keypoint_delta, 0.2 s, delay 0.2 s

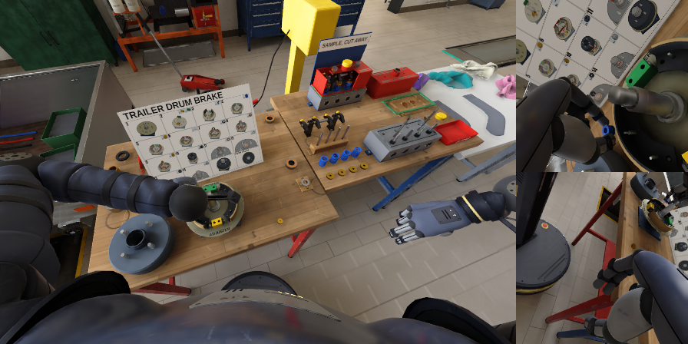R 395 515 141, 0 100 0, -99 0 -11, 36, tips 15 21 124, 24 72 126, 6 72 125, -10 40 66, -21 39 59. L -213 532 247, -33 94 -9, 27 0 -96, 3, tips 15 -34 124, 16 -60 126, 7 -44 67, -10 -41 60, -21 -40 54. Base. Head 4 56. Camera 1501, 0 83 56, 100 0 0

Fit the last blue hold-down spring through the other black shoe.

R500500500504500500495500499t499500500i500500500m500500500r500500499l499500500 L514503495500501501501501492t500495499i501505499m500500500r500500501l500500500 B500500500
